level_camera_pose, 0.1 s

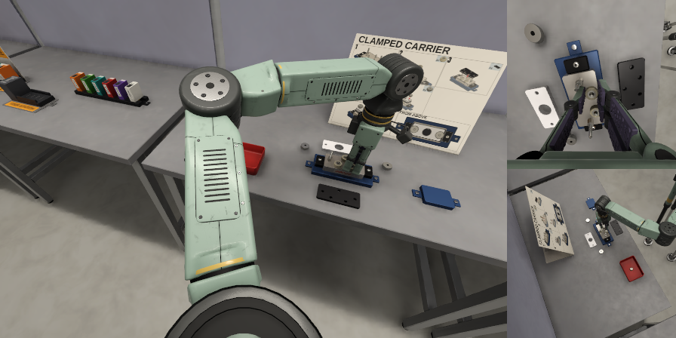R 280 441 429, 0 100 0, -51 0 -86, 20. Camera 498, 0 73 68, 100 0 0
R570610357500600500449500414020

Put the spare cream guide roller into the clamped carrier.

R570611357500600500450500413035
